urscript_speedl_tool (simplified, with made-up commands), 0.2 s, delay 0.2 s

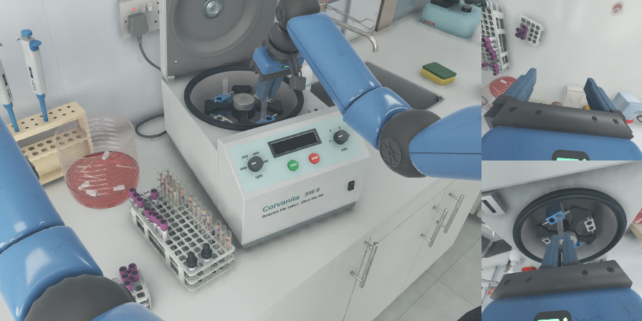R 72 513 852, -18 93 31, -87 0 -49, 11. L -320 491 437, 0 100 0, -76 0 -65, 94. Camera 743, 2 64 77, 100 -4 0

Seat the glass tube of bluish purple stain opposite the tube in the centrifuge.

right: speedl(in_tool([0.025, 0.000, 0.069, 0.00, 0.00, 0.00]), a=5)
right: rq_move(234)
left: speedl(in_tool([0.000, 0.000, 0.000, 0.00, 0.00, 0.00]), a=5)
left: rq_move(0)
